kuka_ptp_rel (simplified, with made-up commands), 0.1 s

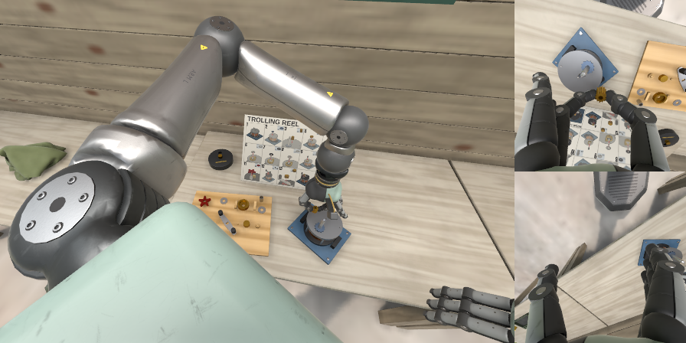R joints -25 140 33 144 -51 22 87, 351 -236 1182, 0 0 -100, 0 100 0, 126, tips 0 -75 145, 23 74 147, 0 74 147, -23 74 147. L joints 102 30 -111 116 -70 1 123, 455 113 1056, 2 -4 -100, -63 78 -4, 9, tips 0 15 145, 23 -83 144, 0 -12 146, -23 -78 145. Torso joints 886. Base. Head 41 51. Camera 112 50 1607, 47 41 -78, 66 -75 0

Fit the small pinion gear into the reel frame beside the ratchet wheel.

R: PTP_REL {A1 -0.01, A2 0.02, A3 0.02, A4 0.04, A5 0.01, A6 -0.03, A7 0.06}
L: PTP_REL {A1 -1.61, A2 -2.63, A3 -0.23, A4 -4.18, A5 0.43, A6 -0.25, A7 -0.48}
L: GRIP(0.0)
